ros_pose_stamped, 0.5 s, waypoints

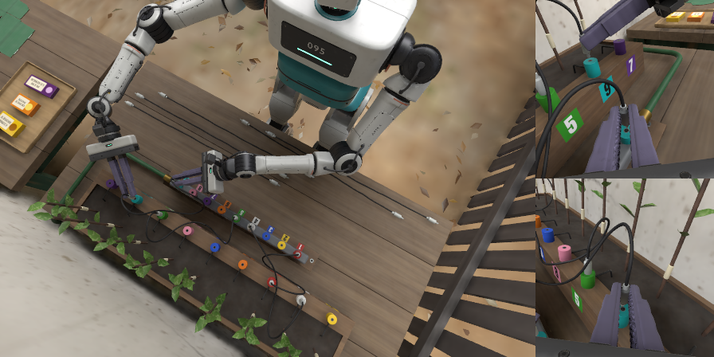R 700 -311 155, 64 64 -42, 71 -70 0, 11. L 591 -232 91, 52 -74 -42, -82 -57 0, 11. Base. Camera 632 154 1040, -20 -13 -97, -50 86 -2
right_pose: {position: {x: 0.7003, y: -0.3110, z: 0.1554}, orientation: {x: -0.777, y: -0.325, z: -0.498, w: 0.205}}
right_gripper: {position: 0.0114}
left_pose: {position: {x: 0.5909, y: -0.2318, z: 0.0908}, orientation: {x: 0.748, y: -0.391, z: 0.476, w: 0.248}}
left_gripper: {position: 0.0114}
base: {forward: 0.0000, left: 0.0000, turn_left: 0.000}

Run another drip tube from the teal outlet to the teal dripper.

right_pose: {position: {x: 0.7013, y: -0.3128, z: 0.1374}, orientation: {x: -0.777, y: -0.325, z: -0.498, w: 0.206}}
right_gripper: {position: 0.0005}
left_pose: {position: {x: 0.5934, y: -0.2280, z: 0.0708}, orientation: {x: 0.749, y: -0.391, z: 0.474, w: 0.248}}
left_gripper: {position: 0.0004}
base: {forward: 0.0000, left: 0.0000, turn_left: -0.001}
